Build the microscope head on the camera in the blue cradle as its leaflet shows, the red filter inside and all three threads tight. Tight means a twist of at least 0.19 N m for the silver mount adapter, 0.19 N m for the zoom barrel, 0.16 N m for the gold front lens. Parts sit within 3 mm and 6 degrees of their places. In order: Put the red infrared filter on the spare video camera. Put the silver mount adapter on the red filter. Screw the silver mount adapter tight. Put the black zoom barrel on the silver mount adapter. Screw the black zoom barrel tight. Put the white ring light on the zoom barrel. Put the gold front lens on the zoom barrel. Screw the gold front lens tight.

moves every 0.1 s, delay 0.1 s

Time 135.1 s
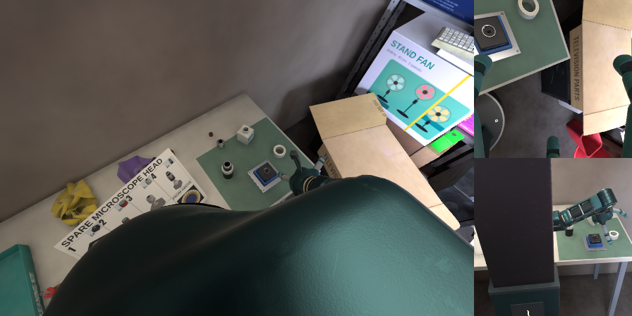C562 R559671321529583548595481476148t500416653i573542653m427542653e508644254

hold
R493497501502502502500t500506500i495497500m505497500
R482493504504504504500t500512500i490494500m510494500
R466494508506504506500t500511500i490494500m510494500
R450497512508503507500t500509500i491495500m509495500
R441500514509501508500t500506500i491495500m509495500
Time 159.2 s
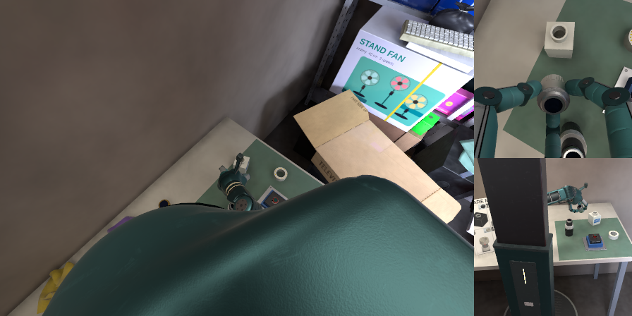C562 R500690328504584554571536440032t500476652i522513652m480512652e485643225

R548495477487491486500i480490491
R545504480477491492500t500515494i480490491
R540511484471492498500i480490491
R533515488470493503500i480490490m517491491
R526517490474493506500i480490490
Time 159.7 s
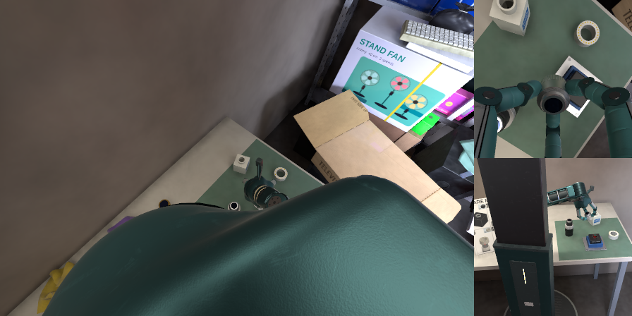C562 R523688316512593534586507449032t500476652i522513652m480512652e488645239

R520518492478492507500i480490490
R512517495485492505500i480490490
R506514497491493503500i480490490m517491492
R502508499496496502500i480491490m517491492
R501502500i480491490m517491492
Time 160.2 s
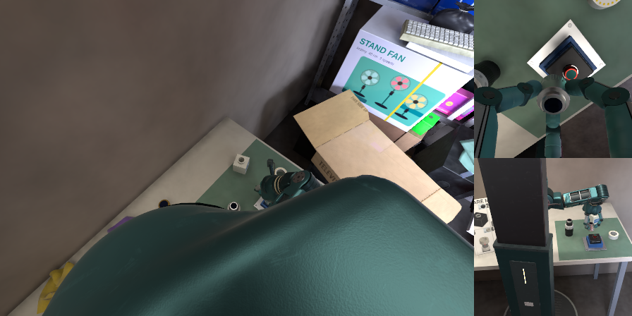C562 R532698311501600501592500461032t500476652i522513652m480512651e503644255

Ri480491490
Ri480491490
R501500500i480491490
R508502503499502500500i480491491m517491492
R516504506499504500500i480491491m517491492
R517507506500504500500i480491490m517491492
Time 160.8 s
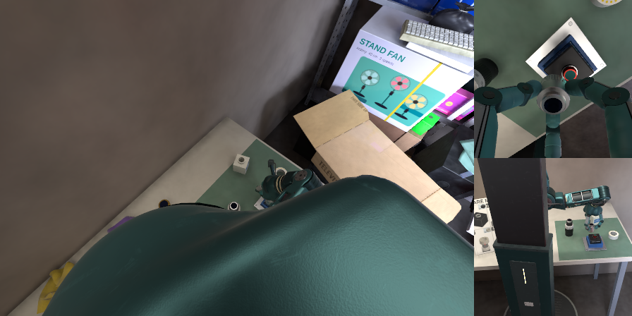C562 R534699312500600500592500461032t500476652i522513652m480512652e505644257

R513509504500503500500i480491490m517491492
R507509502i480491490m517491492
R502507501i480491490m517491492
R499506500i479491490m517491492
R499505500i479491490m517491492
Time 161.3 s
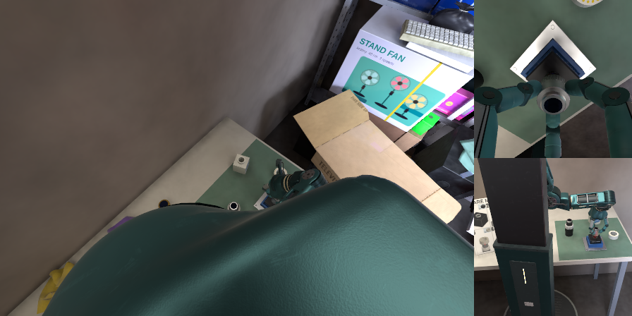C562 R539703313499600499590500457032t500476652i522513652m480512652e509643260

R500504500t500515493i479491490m517491492
R500504500i479492490m517491492
R500504500i479492490m517491492
R500504500i479492490m517491492
R500504500i479492490m517491492
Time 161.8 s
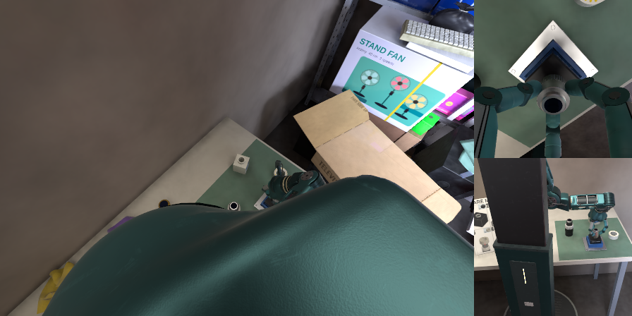C562 R539706314500600500590500457032t500476652i522513652m480512652e509643260

R500504500i479492490m517491492
R500503500i479492490m517491492
R500503499i479492490m517492492
Ri479492491m517491492
Ri479492491m517491492
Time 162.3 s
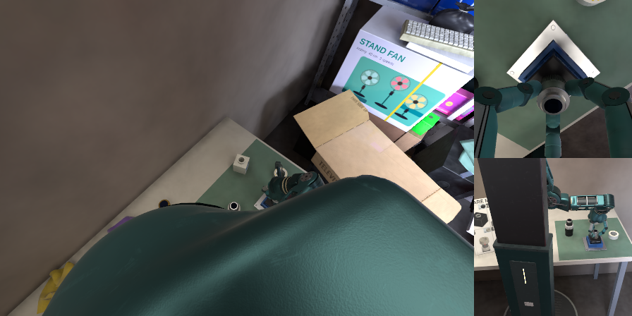C562 R539708314500600500590500457032t500476652i522512652m480512652e509643260

R500501500500500500500i479492490m517492492
Ri479492490m517492492
R500501500500503500500i479492490m517492492
R500501500500516500500i479493490m517492492
R500501500500531500500i479493490m517492492
R500501500500544500500i479493490m517492492
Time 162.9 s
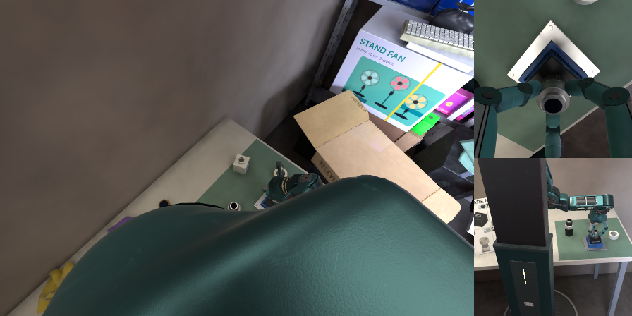C562 R539708314500600500586500448032t500476652i522512652m480512652e508643259

R500501500500551500500i479493490m517492492
R500501500500554500500i479493490m517492492
R500501500500554499500t500512495i484494493m513494494
R501501500500552499500t500504498i494498498m505498498
R501501499500549500500t500499500i501500500m499500500
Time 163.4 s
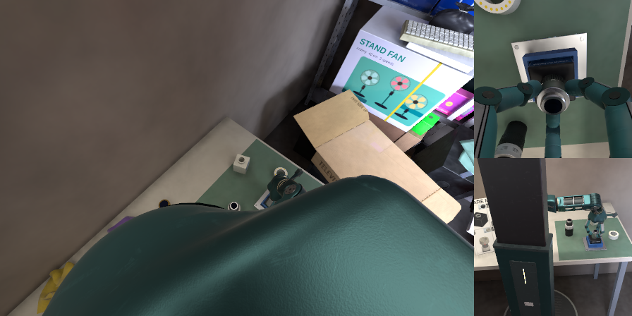C562 R539708314500600500512500401032t500476652i522512652m480512652e497645248

R501501500501535500500t500499500
R501501500501516499500t500499500i502501500m499501500
R500500500500491499500t500498500i502501500m498501500
R500500500499469500500t500497500i502501500
R500500500500456500500
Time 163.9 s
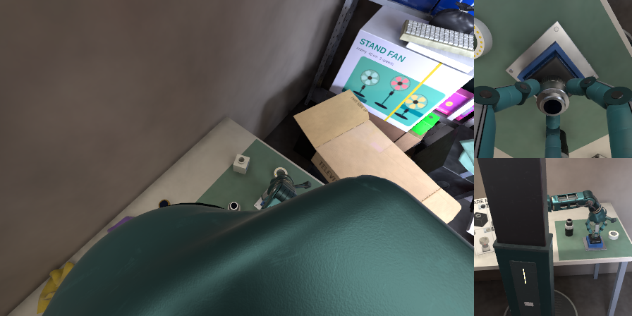C562 R539708314500600500469500405037t500473652i524514652m477513652e494646245

R501500500500450500500t500499500i501501500m498501500
R501500501500446500500
R501499501500445500500t500499500i501501500m498501500
R501499501500445501500t500504500i496498500m504498500
R500500500500445501500m504498500
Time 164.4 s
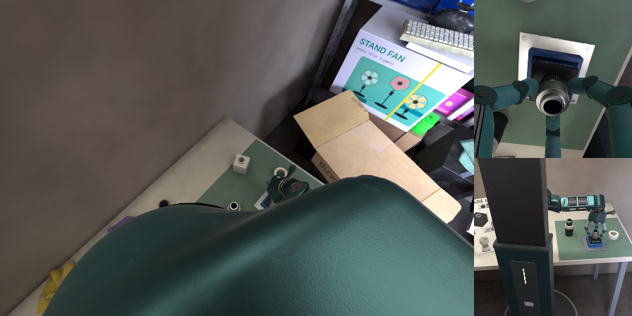C562 R539708314501600500557499418042t500471652i525515652m475515652e502645253

R500500500500455501500
R500500500500475500500i497499499m503499499
R500500500499501500500t500507498i491495496m510494496
R500500500499528500500t500513495i484491492m516491492
R500499499500547500500t500514494i483490491m518490491
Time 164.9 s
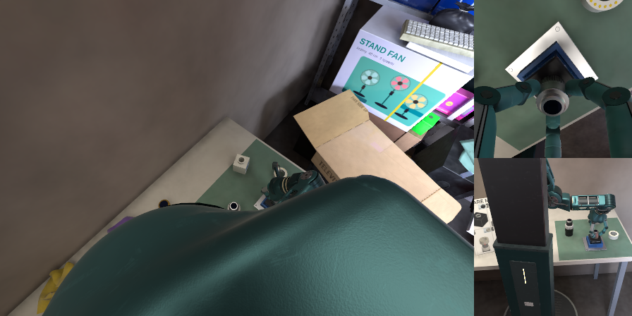C562 R539708314500600501594500467035t500474652i522513652m478513652e509642260

R500499499500554500500
R500499499500555500500
R500499500500555499500
R500499500500554499500
R500499499501551499500
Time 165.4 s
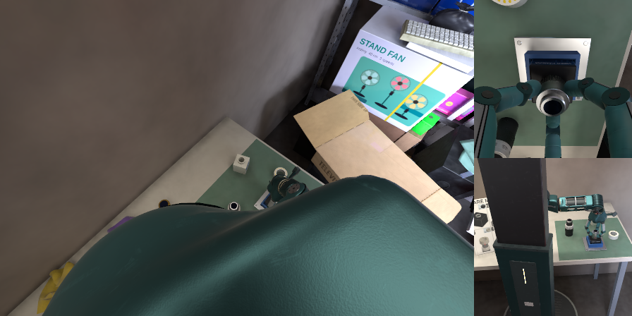C562 R539708314499600499524499403032t500475652i521512651m479512652e498645250

R500499499501545499500t500509496i489493495m512493495
R500499500501528499500t500503499i497498499m503498499
R500499500500507499500t500499500i501500500m499500500
R500499500500482499500t500499500i501501500m499501500
R501500500500463500500t500499500i501501500m499501500
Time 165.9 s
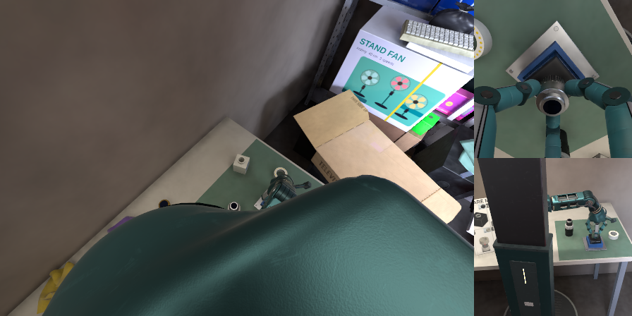C562 R539708314500600500464500407034t500474652i522513652m478513652e493646245

R501500500500453500500t500498500i502501500m498501500
R501500500500448500500
R500500500500445500500
R500500501500445500500t500501500i500500501m501499500
R501500501500445500500t500504500i497498500m503498500
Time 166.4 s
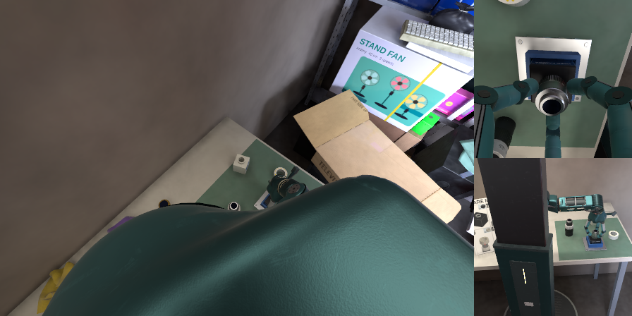C562 R539708314500600500537500407039t500471652i524514652m476514652e501645252

R501499500499446501500i497498500
R500499500499462501500t500501500i497498499m503499499
Rt500507497i491495496m510494496
R500500499499513500500t500512495i484491493m516490492
R500500499499538500500t500514494i483490491m518490491
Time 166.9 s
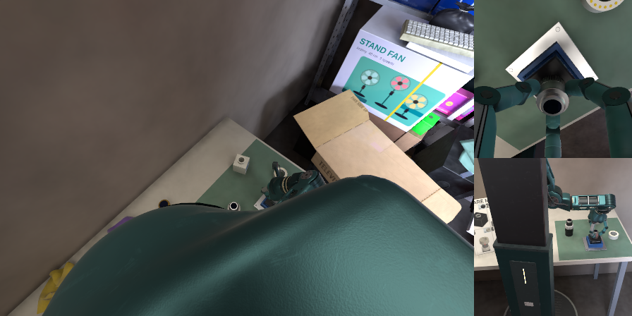C562 R539708314500600500594500467034t500474652i522512652m478513652e510642261

R500500499500551500500
R500500499500555500500
R500500499500556500500i484491492
R500500499500556499500t500511496i487492494m514492493
R500499499500553499500t500505499i494497498m506496498
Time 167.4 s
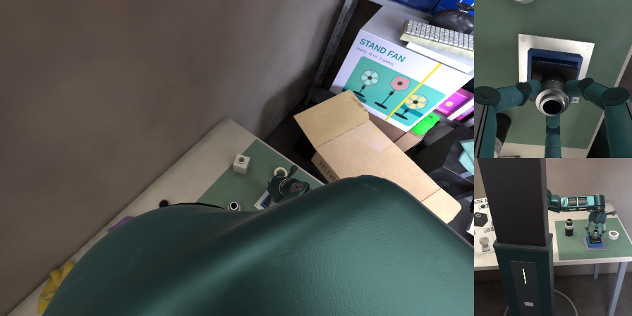C562 R540708314499600499535500406032t500475652i520512651m479512652e500645251

R500500499500550499500t500499500i501500500m499500500
R500500500501539499500t500499500
R500500500501520499500t500498500i501501500m499501500
Rt500498500i502501500m499501500
R500500501
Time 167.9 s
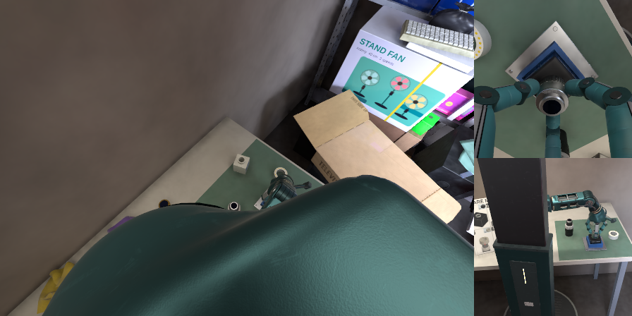C562 R540708314499600500461500408036t500473652i522513652m477513652e493646245

Rt500500499
R500500500500491500500
R500500499500473500500
R500500500500459500500t500499501i501501500m499501500
R500500501500451500500i502501500
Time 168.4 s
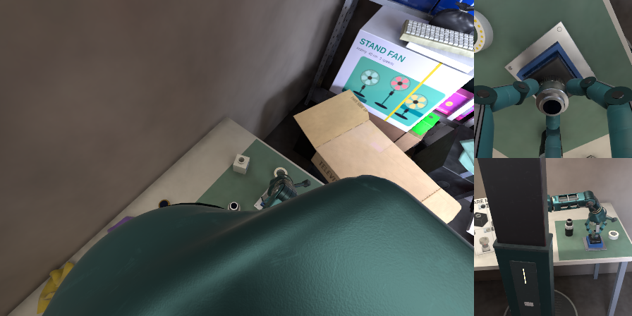C562 R539708313500600500478500402039t500472651i523514652m476514652e494646245

R501499501500447500500m498501500
R501499501500445500500t500499500
R501500500500445500500t500503500i498499501m503498500
R501500500500445500500t500504500i497498501
R500500500500450501500t500504500m504498500
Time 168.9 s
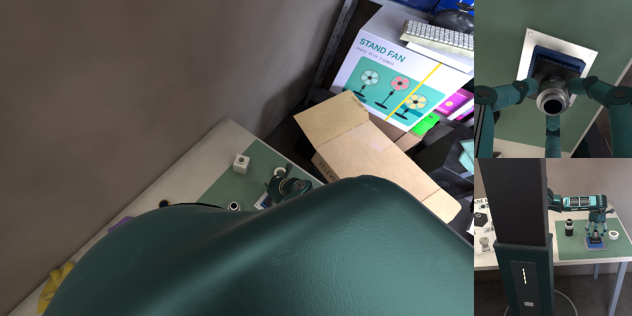C562 R539708314501600500569500427041t500471652i525514652m475515652e504644255

R500500500499469501500t500501499i498499499m502499499
R500500500499492500500t500506498i491495496m509495496
R500500500499521500500t500511495i485492492m516491492
R500500499499543500500t500509497i489494495m512493495
R500499499500552500500m512493495
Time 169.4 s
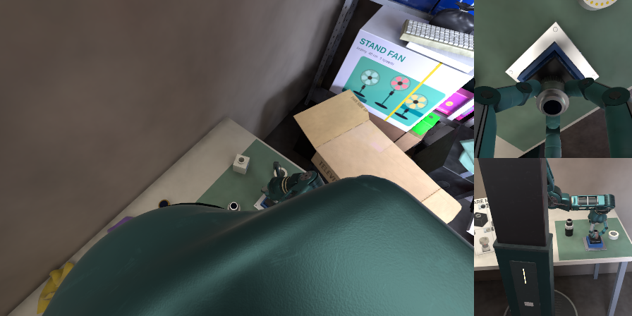C562 R539708314500600500589500455033t500475652i521512651m478513652e508643259

R500499499500554500500t500510496i488493495m513492494
R500499499500556500500t500511495i487492493m515491492
R500499499500555499500t500513494i485491492m517490491
R500499499500552499500
R499499500500548499500t500511496i487493494m515491493
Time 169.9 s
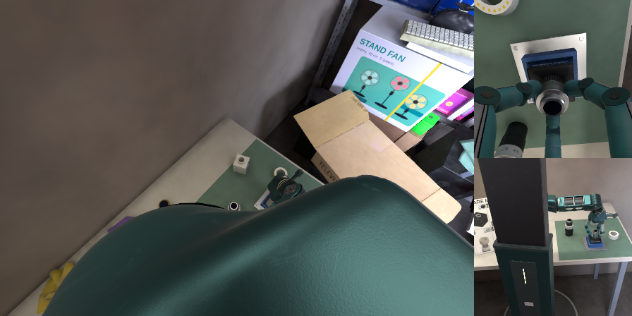C562 R539708314499600499510499401032t500475651i520512651m479512651e497645248

R500499500501533499500t500504499i495497498m506496498
R500499500501514499500t500499500i501500500m499500500
R500499500500489499500t500499500
R500499500500468499500t500498500i501501500m499501500
R501500500500455499500i501501500m499501500
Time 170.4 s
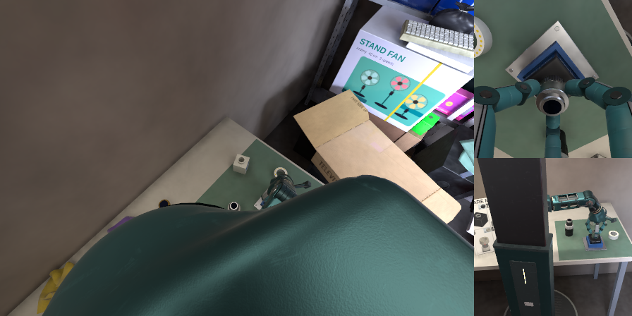C562 R539708314499600500470500405036t500473652i522513651m477513652e494646245

R501500500500449500500
R501500500500446500500
R501500500500445500500
R500500500500445500500t500503501i498499501m503498501
R500500500499445501500t500501500i499499500m502499499
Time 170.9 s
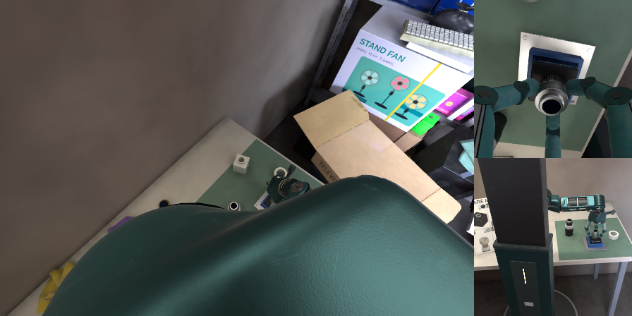C562 R539708314501600500559500419038t500472652i523513652m476514652e502645253

R500500500499457501500t500506498i493496497m508495497
R500499500499477501500t500511495i486492493m514492493
R500500500500504500500t500514494i483490491m517490491
R500500500500531500500t500508497i490494496m510494495
R500499499500548500500
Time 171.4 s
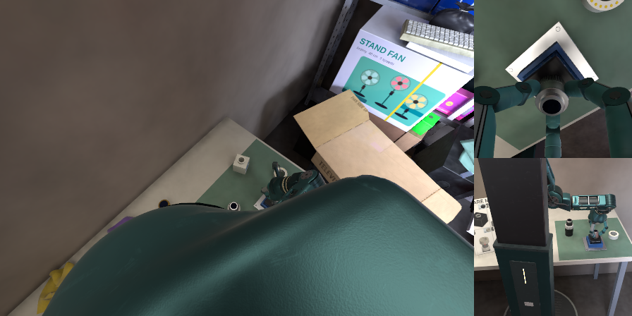C562 R539708314500600500594500467033t500474652i521512651m479512651e509642260

R500499499500554500500
R500499500500555500500t500509497i488493495m512493495
R500500500500555499500t500511496i486492494m514492494
R500500500500554499500t500513495i485491492m516491492
R500499500500551499500t500512495
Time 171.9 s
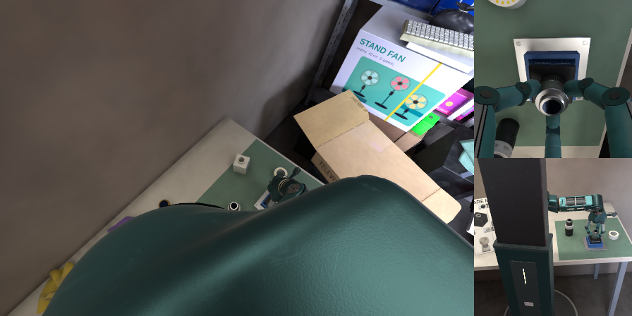C562 R539708314499600499522499403032t500474652i520512651m479512651e498645249

R500499500501543499500t500508497i490494496m511494495
R500499501501526499500t500502499i498499499m503498499
R500499501501504500500t500499500i501500500m499500500
R500500500500479500500t500498500i501501500m499501500
R500500500500461500500t500498500i501501500m498501500
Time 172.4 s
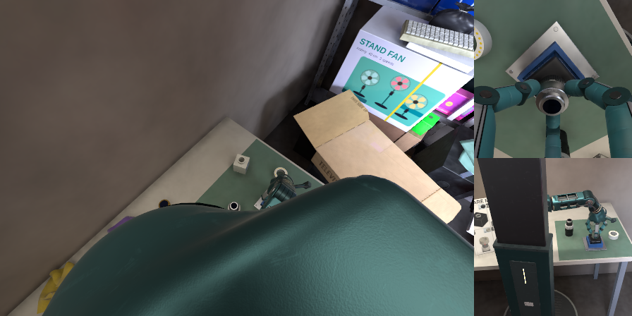C562 R540708314500600500465500407035t500473652i522512651m478513652e494646245

R500500500500451500500
R500500500500447500500
R500500500500445500500
R500500501500444501500t500501501i501501501m501500501
R501500501499444501500t500503501m503498501
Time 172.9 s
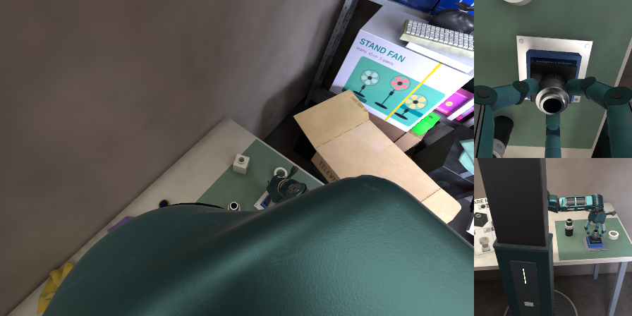C562 R539708314501600500550500413039t500471652i523513652m476514652e501645252

R500500500499447500500t500504501
R500499500500465501500t500503499i496498499m504498499
Rt500508497i488493496m510494495
R500500500499498500500t500512494i482490492m517490491
Rt500509496i488493494m513493493
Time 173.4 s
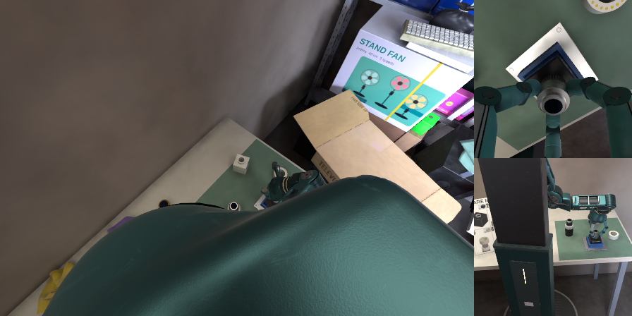C562 R539708314499600501595501468034t500475652i522513652m478512653e510642261

hold
R501499500500503500500
R501499499500520500500
R500500499500540500500
R499500499500551500500
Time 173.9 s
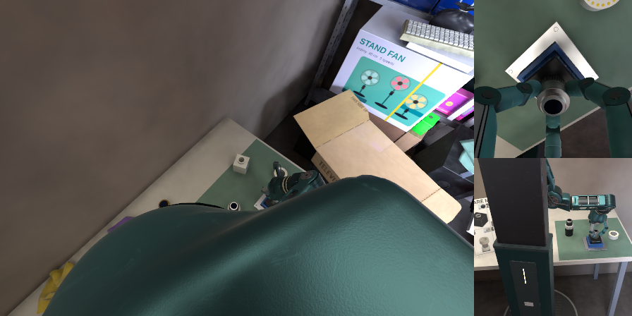C562 R539708314500600500590500457033t500475652i521512652m479512652e509643260

R500499499500554500500i487493495m513492494
R500499499500555499500t500510496i485492494m515491493
R500500500500554499500t500512495i484491492m517490491
R500500500500551499500t500513495i483491492m518489491
R500500499500548499500i483491492
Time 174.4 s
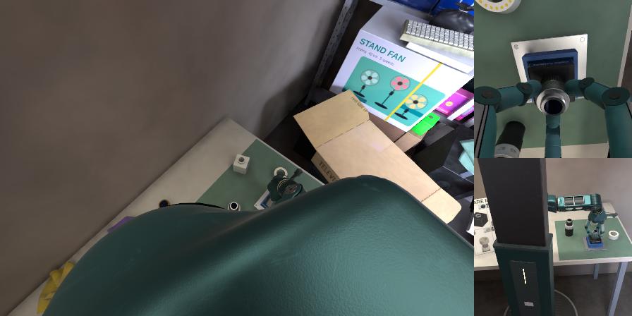C562 R539708314499600499514499401032t500475652i521512652m479512652e497645249

R500499500501537499500t500506498i491495497m509494496
R500499500501519500500t500499500i500500501m500500501
R500499500500496500500i501500500m499500500
R500500500499473500500t500499500i501501500m499501500
R500501500500458500500t500498500i502501499m499501499
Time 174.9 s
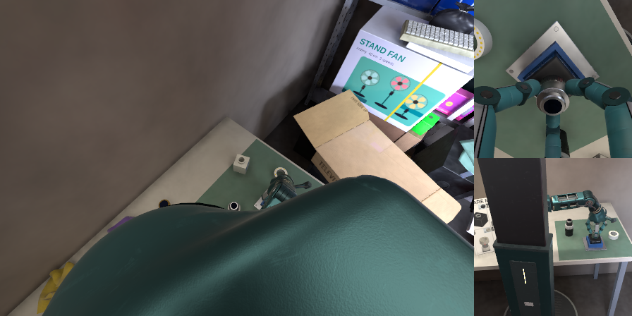C562 R539708314500600500467500406035t500474652i522513653m477513653e494646245

R500500500500450500500m498501499
R500500500500446500500
R501500501500445501500
R501500501500445501500t500503501i498499501m502499501
R500499500500445500500t500504501
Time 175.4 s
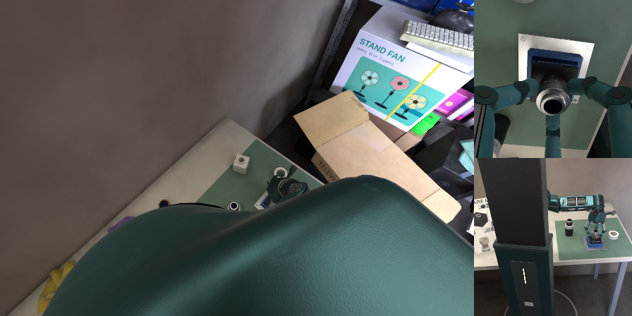C562 R539708314500600500554500416040t500472652i524514652m476514652e502645253

R500499500500451501500i497498501m503498501
R500500500499471501500t500503499i498499499m502499499
R500500500499496500500t500508496i491495495m509495495
R500500499499524500500t500511495i487493493m514492493
R500500499500544500500t500508496i491495496m510494495
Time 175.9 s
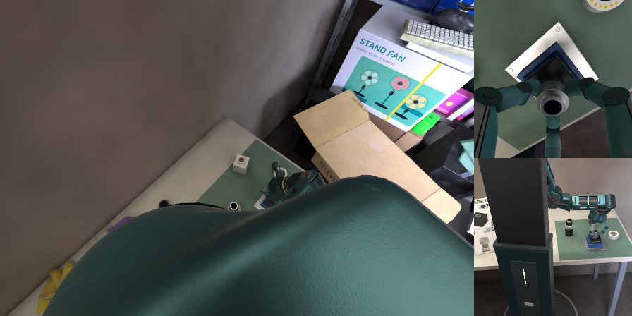C562 R539708314500600500594500465034t500475653i521512652m477513652e509642261

R500499499500553500500t500509496i489494496m512493495
R500499499500555500500t500512495i487492494m515491493
R500499499500556500500t500513494i484491492m517490491
R499499500501555499500t500514494
R499499500501551499500
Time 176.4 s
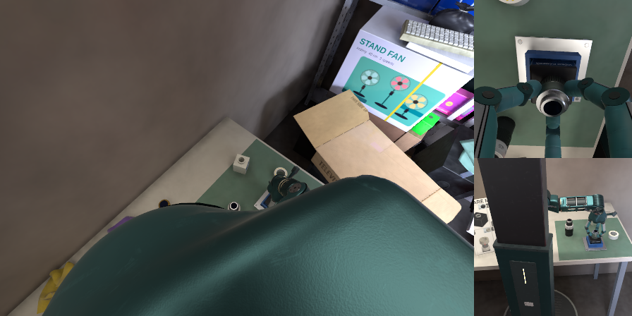C562 R540708314499600499528499404032t500476652i520512651m478513652e499645250

R499499500501547499500t500511495i487493494m515492493
R500499500501532499500t500505499i494497498m506496498
R500499500501513499500t500499500i501500500m499500500
R500499500500489500500t500499500
R500499500500468500500t500499500i501501500m499501500
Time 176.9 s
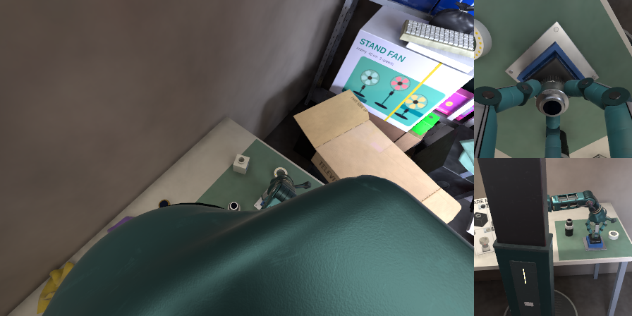C562 R540708314500600500463500407034t500475652i521512652m477513652e493646245

R500500500500455500500t500499500i502501500m498501500
R500500500500449500500t500499500
R501500500500446500500t500499499m499500500
R501500501500445500500
R501500501500445500500t500504500i498499501m503498500
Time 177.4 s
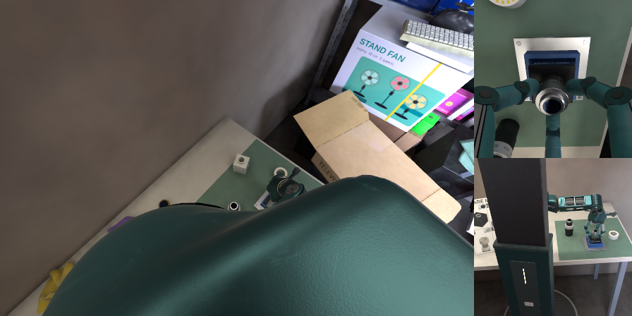C562 R539708314500600500541500409039t500472652i523513652m475514652e500645251

R501499500500445500500t500503501
R500499500500457501500t500503501m503498501
R500500500499477501500t500502499i496498498m504498499
R500500500499504500500t500507496i489494494m511493494
R500500500499532500500t500508496i489494494m512493494
